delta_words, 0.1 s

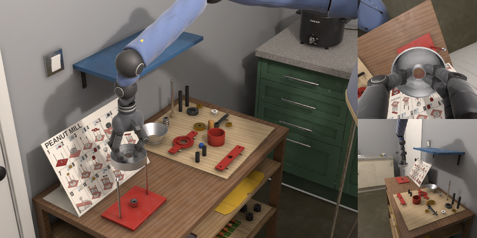R -185 1092 1618, -1 100 2, -89 0 -45, 24, tips 0 -23 176, 15 24 178, -15 24 178. Base. Camera 2129, -1 51 86, 100 1 0

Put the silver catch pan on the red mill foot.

R right 9 down 14 near 16 tipaway 1 close 15t500513495i500489496m500488496 B500500500
